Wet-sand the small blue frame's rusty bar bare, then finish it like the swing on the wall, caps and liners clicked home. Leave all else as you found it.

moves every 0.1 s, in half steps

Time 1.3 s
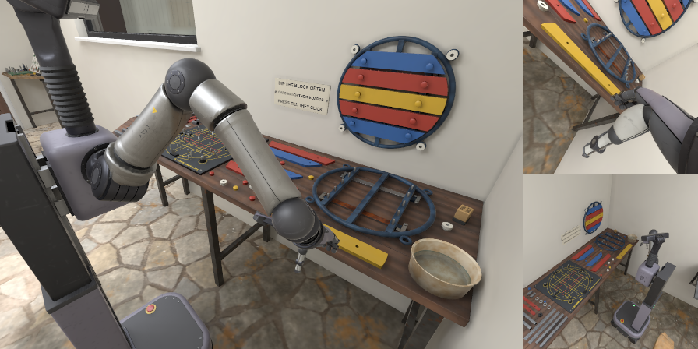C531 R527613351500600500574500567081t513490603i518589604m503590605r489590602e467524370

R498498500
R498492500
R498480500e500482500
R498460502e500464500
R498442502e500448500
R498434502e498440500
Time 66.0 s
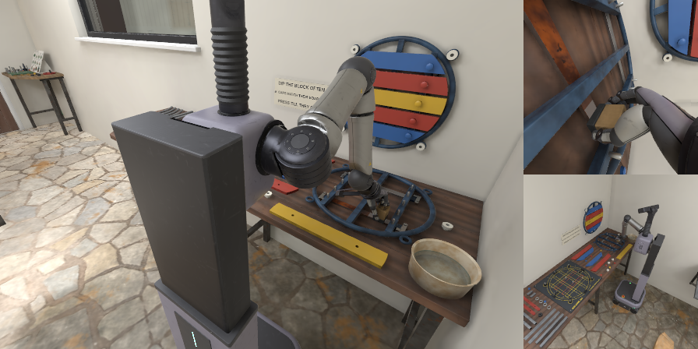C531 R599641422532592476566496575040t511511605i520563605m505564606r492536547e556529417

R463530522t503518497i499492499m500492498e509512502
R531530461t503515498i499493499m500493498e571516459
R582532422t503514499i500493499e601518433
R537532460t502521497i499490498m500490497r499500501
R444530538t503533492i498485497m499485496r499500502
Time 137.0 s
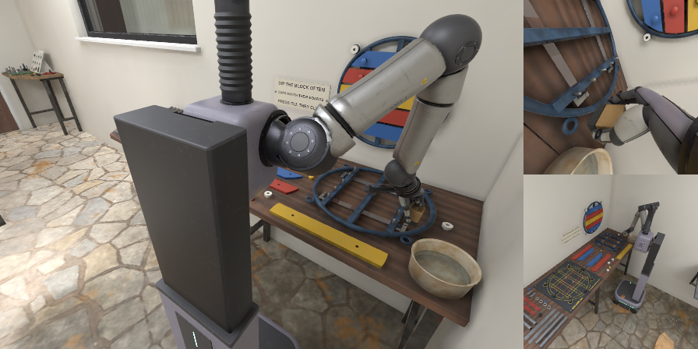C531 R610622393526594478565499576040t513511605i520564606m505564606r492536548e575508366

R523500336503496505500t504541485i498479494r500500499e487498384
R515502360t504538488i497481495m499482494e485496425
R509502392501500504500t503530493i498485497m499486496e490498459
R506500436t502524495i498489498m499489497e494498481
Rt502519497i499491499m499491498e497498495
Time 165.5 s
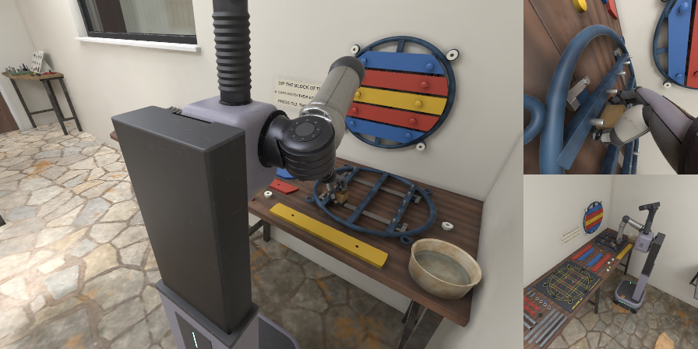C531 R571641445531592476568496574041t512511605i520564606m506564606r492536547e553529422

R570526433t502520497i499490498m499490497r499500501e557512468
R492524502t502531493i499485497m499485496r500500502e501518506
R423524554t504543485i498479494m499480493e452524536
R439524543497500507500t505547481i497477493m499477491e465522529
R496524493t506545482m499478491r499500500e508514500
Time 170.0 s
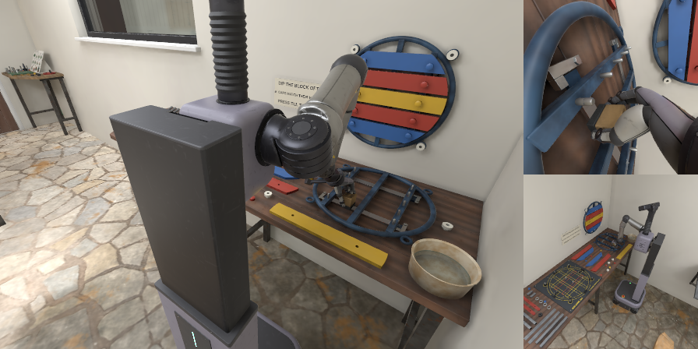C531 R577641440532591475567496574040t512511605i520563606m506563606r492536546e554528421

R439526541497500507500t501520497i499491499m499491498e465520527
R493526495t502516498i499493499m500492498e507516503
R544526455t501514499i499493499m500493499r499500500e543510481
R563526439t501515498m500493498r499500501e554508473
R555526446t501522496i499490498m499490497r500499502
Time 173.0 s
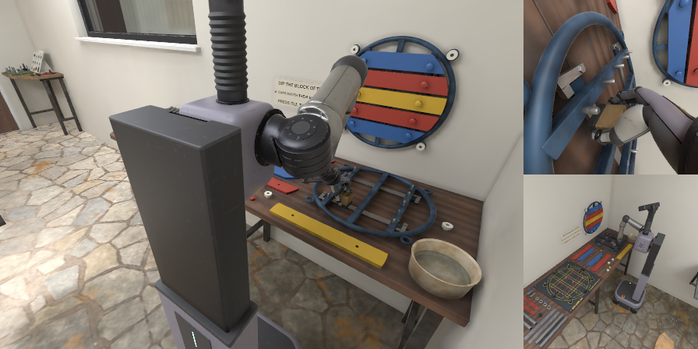C531 R576641440533591475567496574041t513510605i520563606m506564606r492536546e556529420

R423524556t502531493i499486497m499486496r500500502
R439526543t504543485i498479494m499479492
R496526493t506547481i497476493m499477491
R561526439t506545482i497477493m499478491r499500500
R568526433t506541485i498479494m499479492r499500499
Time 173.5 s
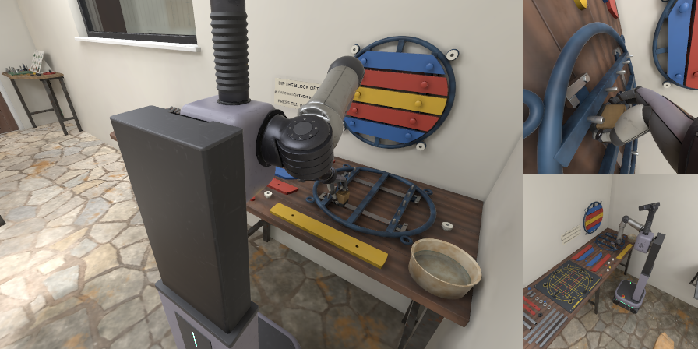C531 R573641443533591475567496574040t511512605i520563606m506564606r492536547e554529421

R494524501t504536489i499482495m499482494
R423524556t503528493i499486497m499486496r500501500e450524536
R439526543t502523496i498490498m499489497e467520527
R496524493t502519497i499492499m499491498e514514497
R563526439t502515498i499493499m500493498e555508471
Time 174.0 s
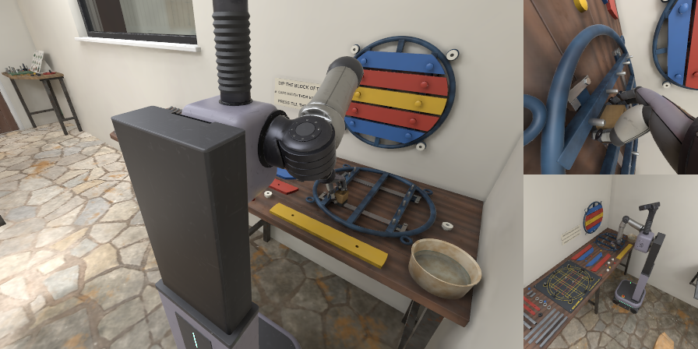C531 R571641445532591475568496573041t512511605i520564606m505564606r492536547e552529423

R570526433t501514498e553508471
R492524502t501520497i499491499m500491498r499500501e494516509
R423524556t502530493i499486497m499486496r499500502e448526537
R439524543t504543485i498479494m499480492e467520527
R496526493t506546482i497476493m499477491e505514503
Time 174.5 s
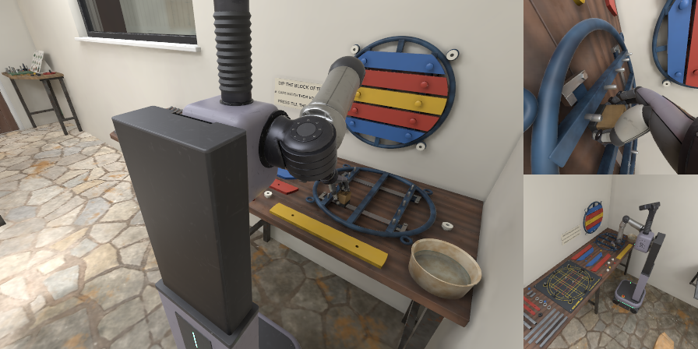C531 R572641444532591475568496573040t511511605i520563606m505564606r492536548e551529423

R561526439t506544483i497477493m499478491r499500500e544508477
R579524425t505541485i498479494m499479492
R534516467t503536489i499482495m499482494
R480502512t502529493i499486497m499486496r500501500
R461478528t501523496i498489498m499489497
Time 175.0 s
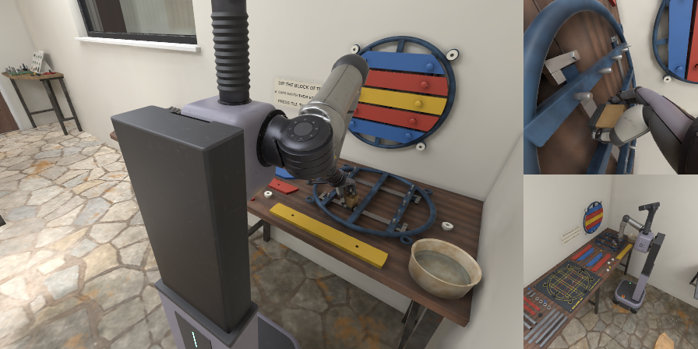C531 R578641439532591475568497574040t512511605i521563606m505564606r492536547e554528421

R466448523t501518497i498491499m500491498
R489414506t501515498i499493499m500493498
R509398486t501515498
R537410460500498502500t501519497i499491498m499491497r500499501
R567432436t502529494i499486497m499486496e544434422
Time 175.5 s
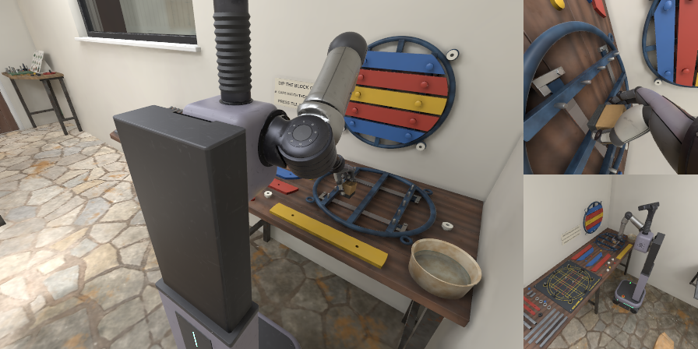C531 R576627440530592474567499574041t512510605i520564606m506564606r492536547e549514415

R594462410501498504500t504540487i498480495m499481493
R611482392503498505500t505545484i498478494m499478492
R616494375t505543484
R609498362503496505500t504541485i497479494m499479492
R597498350503496504500t503536489i497482496m499482494r500501499
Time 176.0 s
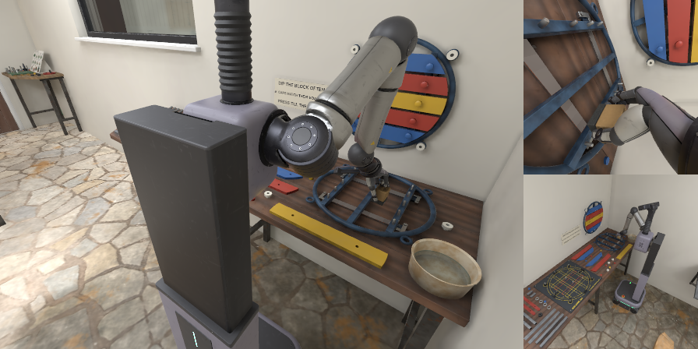C531 R597622419528593476566500575040t512512605i521564606m505564606r492536547e566508394

R579498342503496504500t502528493i498486497m500486496e568502329
R559500333503496504500t502522496i499489498m500489497e546502322
R544500330503496504500t501518497i499491499m500491498
R531500329503496504500t501515498i499492499m500492498e501502339
R523500336503498504500t500513498i499493499m500493498e488498376
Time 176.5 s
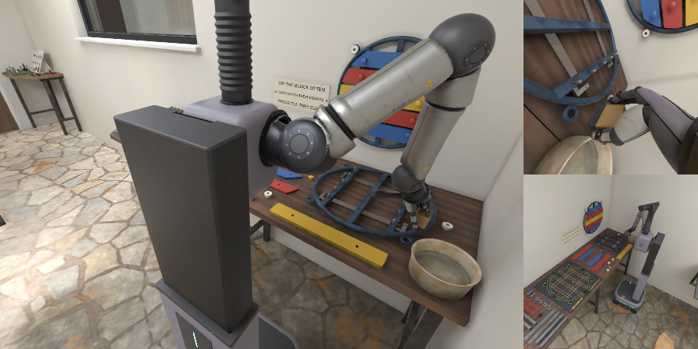C531 R610622387526594479564499577041t512511605i520564606m505564606r492537547e575508360

R515500360501498504500t501517498i499492499m500492498r500499501e484496420
R510500394501498504500t502526495i499488498m499488497r500499502e487496456
R506500436t503538489i498482495m499482494e494498481
Rt504544483i498477493m499478491
Rt504542485i498478494m499479492r500500499
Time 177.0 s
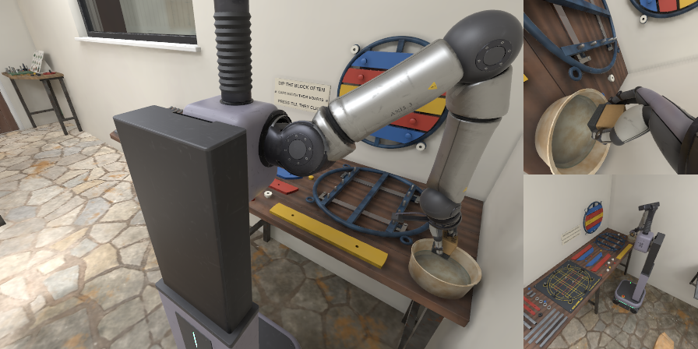C531 R613622367524595481563500578040t511512605i521563606m505564606r492536548e573507349

Rt505540486i498480495
Rt504537488i497482495m499482493
Rt503530493i498486497m500485496r500501499
R498506500t502521496i499490498m500489497
R498532500t502517497i499492499m500491498e527528521
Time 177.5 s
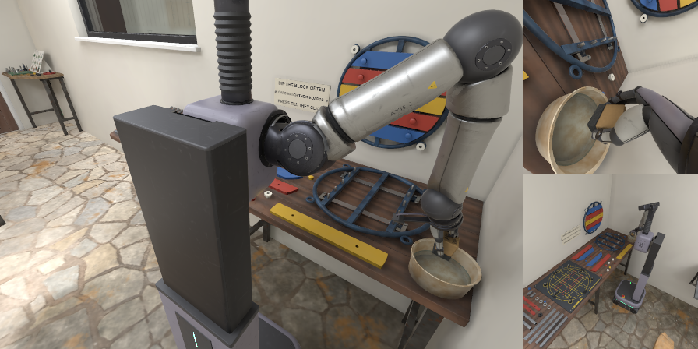C531 R613622367524595481563500578040t512511605i521564606m506564606r492537547e573508350

R498560500t502514498i499493499m499493498
R498584500498500500500t501514498r500499501
R498588500t501520497i499491498m499490497
R498570500t502530493i498486497m500486496
R498536500t504541486i498479495m499480493
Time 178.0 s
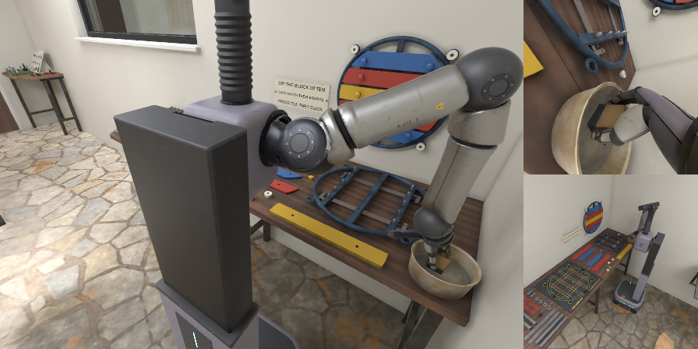C531 R613636367524595480563501578041t512511605i520564606m505564606r492536548e582520352

R498488500t505545483i498477494m499478492
R498448502t505543484i497478494
R498422502t504541485i497479494m500480492r500501499
R497416507t503535490i498483496m500483495e458424533
R494424524500502498500t502527494i499486497m500487496e460434545
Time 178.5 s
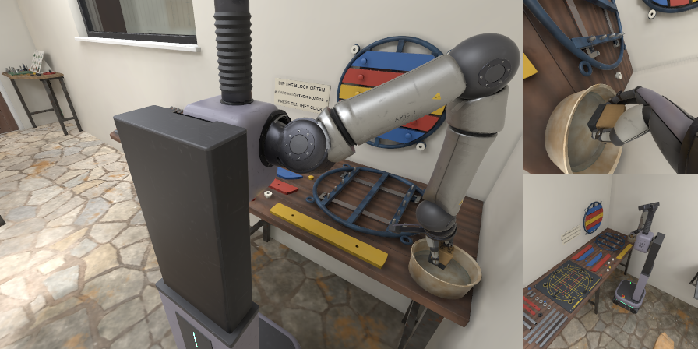C531 R613628367524595480563500578040t512511605i521563606m506564606r492536547e578513354

R492440551t502522496i499489498m499489497e468448563
R488464592500504498500t502518498i498491499m499491498e477468588
R483482628498504498500t502515498i499493499m499493498e483484618
R476494656498504498500t501514498i499494499
R466498670497504496500t501518497i499492498m500492498r500499501
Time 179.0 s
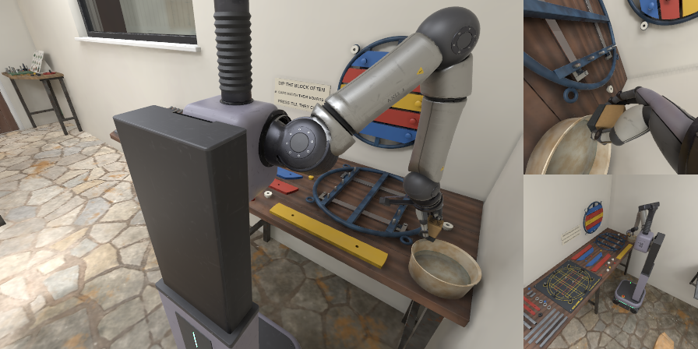C531 R612621381525595479565500576041t512510605i520564606m505564606r492537547e573506373

R451502673497504496500t502526495i499487498m500488497
R434502670497506496500t503538489i498481496m500482494
R414502662t505547481i497476493m499477491
R397502651500506498500t505545482i497477493e376510635
R383500639500506498500t505542484i498479493m499479492e360512615
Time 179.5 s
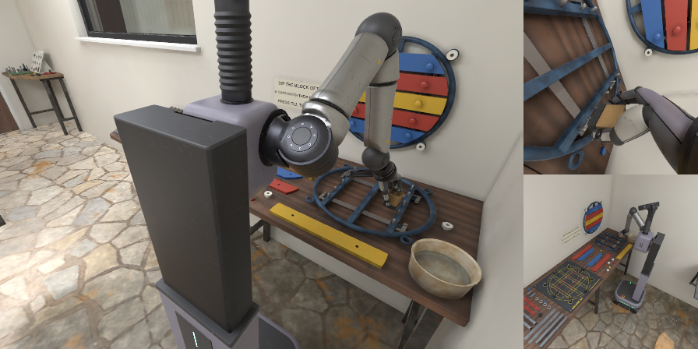C531 R599621417526594476567500574040t512512605i520564606m505564606r492536548e556507405

R378506626500506498500t504537488i499481495m500481494r499501499e364516594
R383520609500504498500t502530492i499485496m500485495e396524572
R399542589500504498500t501524495i499488498m500488497e447538551
R432568558t501519497i499490499m500490498e511556536
R463586532t500516498i499492499m500492498e556576528
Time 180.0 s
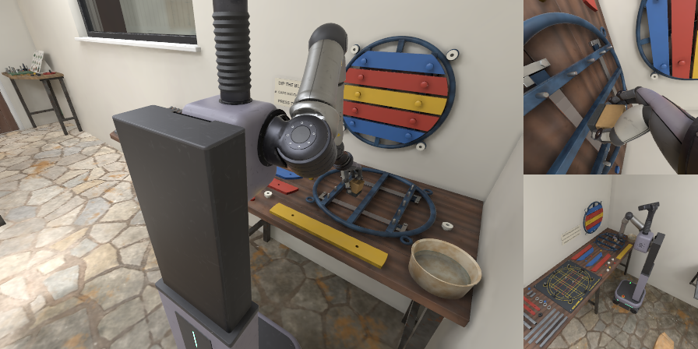C531 R578626438527593475570499572041t512511605i521564606m506564606r491537547e539513419

R486586513t500513498i499493499m500493498e573576518
R496576503500500500500r501499501e560572515
R501564496t501520497i499491499m499491498e543564512
R490554502t503530493i498486497m499486496r500499502e516556517
R447540539t505542486i497480495m499480493r500500501e494546522
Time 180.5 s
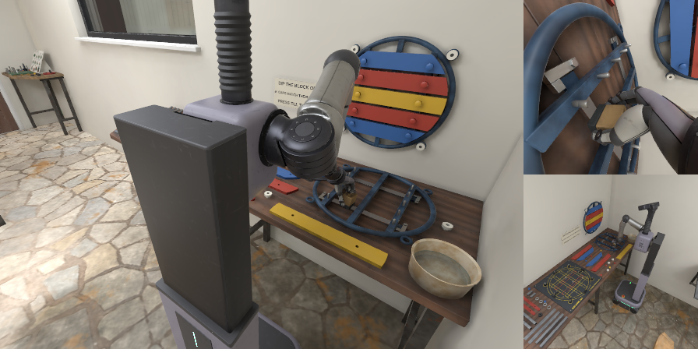C531 R577640440527593474570500572041t512510605i521564606m506564606r492536548e549526423

R421528556t505546482i497477493m499478491e501538514
R457528529t505544484r500501499e532532496
R518526478t505540486i499479494m499480492e564520473
R573526435t504534491i499483496m500483495
R576526432t502527494i499487497m500488496
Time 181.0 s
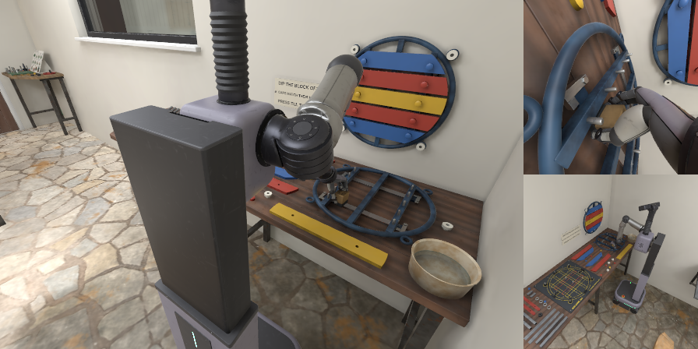C531 R573641443530592476569496572040t513511605i520563606m505563605r492536546e553528422

R494526499t501522496i499490498m500491498
R423526554t500518497i499492498m500493498
R439526543t500515498i499494499m500494499
R496526493t501517498i499492499m500493498r499500500
R561526439t502524496i499488498m500489497r499499501e559510468
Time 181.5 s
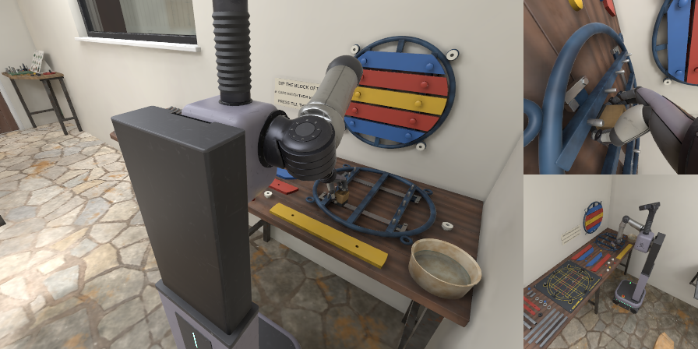C531 R571641444530592476570496571041t512510605i520564606m505564606r492536547e551529423

R570526433t503535490i499482496m499483494e561510468
R492526502t505547481i498477493m499478491e501518506
R423526556e452524536
R439526543t504545483i498478493m499479492r499501501
R496526493t504540486i498480494m499481493r499501500
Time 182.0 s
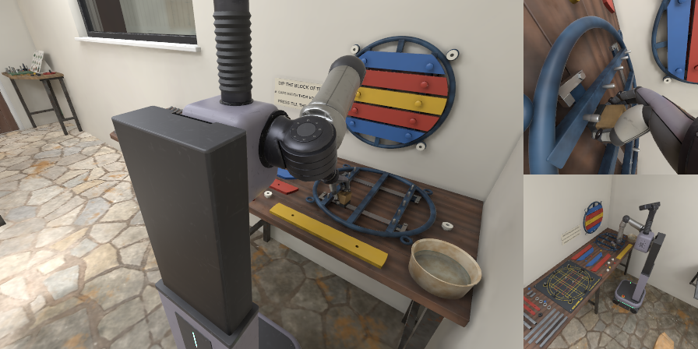C531 R572641444530592476570496571039t512511605i520563606m505563605r492535547e551529423

R562526441t503533491i498484496m499484495r499501499
R569526435t503526495i498488498m500488497
R492526502t501521496i499491498m500491497
R423526554t500518497i499493498m500493498e452522534
R439526541t500515498i500494499m500494499
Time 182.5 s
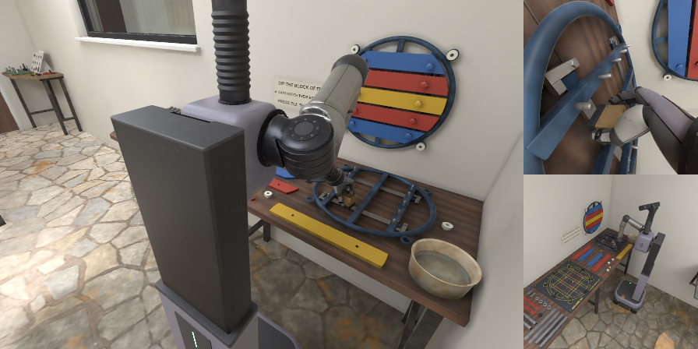C531 R575641442530592476570496571041t512510605i520563605m505564605r492536546e553528422

R496526493t501518498i499492499m500492499r499500501
R562526441t502527495i499487498m500487497r499499502
R571526435t503540487i498480495m499481493
R492526502t505548481i498477493m499478491r500500501
R423526554t505546482e448526537
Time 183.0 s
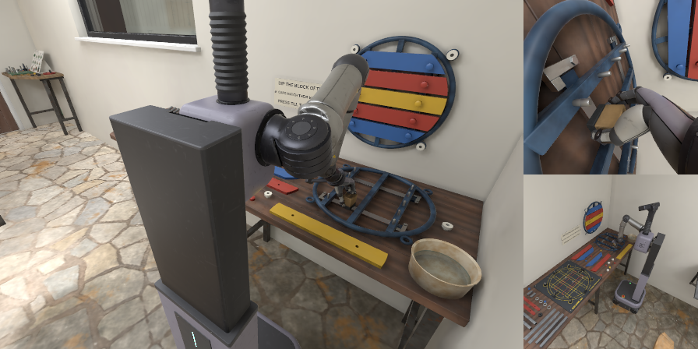C531 R578641439530592475570496572040t512511605i520563606m506563606r492535547e555528420

R439526543t504543484i498479494m499480492e465522527
R491526496t504538488i498482495m499482494r499501500e510516500
R542526455t503530493i498486497m499486496e547512478
R561526439t502524495i499489498m499489497e554510473
R557528446t501520497i499492499m499492498e545514479
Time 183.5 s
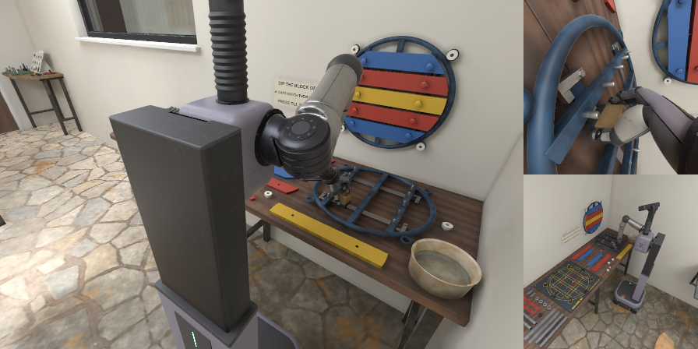C531 R575641442530592476569496572040t512510605i520563606m506563606r491536546e553528421

Rt501517498i499493499m500493498e532514486
Rt501515498i499494499m500494498
R508526488t501518498i499493499m500493498
Rt501525495i499489498m499489497r500500502
Rt503537490i498483496m499484495
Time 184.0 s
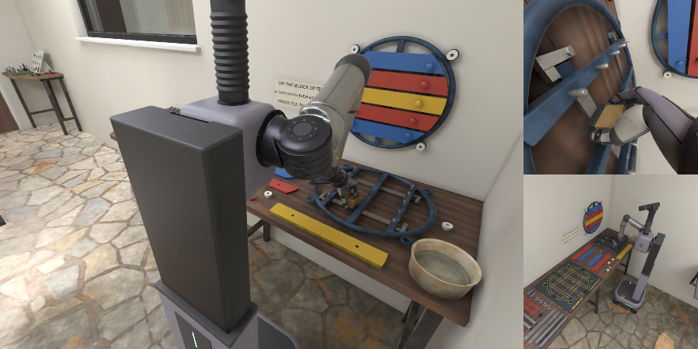C531 R579641437530592476570496572041t513510605i520563606m506563606r492536546e556528419

R484526509t505548481i497476493m499477491
R431526554t505547481i498477493m499478491
R399526579497500507500t504544483i498478493m499479492r499501501e441526542
R436526547t504540487i498481495m499481494e469522527
R504526487t504532491i498485496m499485495r499500500
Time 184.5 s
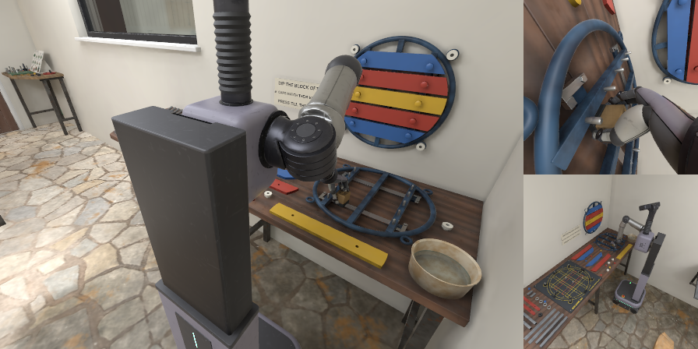C531 R572641444530592476570496571039t511511605i520563606m505564606r492536547e549529423

R569526435t503525494i499488497m499488496r499500499
R574526430t502521496i500490498m500490497
R494526499t500517498i500492499m500493498
R423526554t500517498i499493499e469528527
R439526543t500522497i499491499m499491498r500500501e493528514
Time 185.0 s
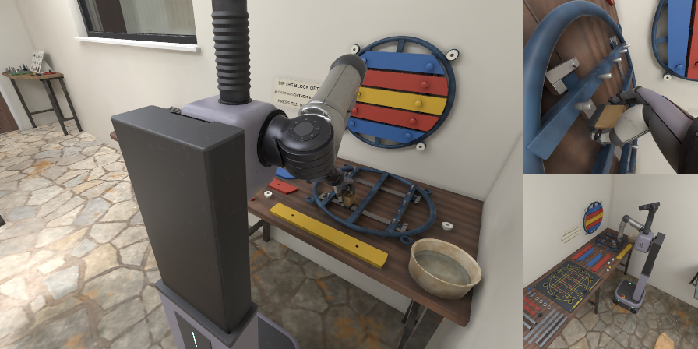C531 R575641442530592475570496571041t512509605i520563606m505563605r492536546e552528422

R496526493t502529493i499487497m499487496r500500501e538520484
R564526440t504539488i498481495m499482494
R571526435t504542486i498480494m500481493
R492526502
R423526556t503540487i498481495
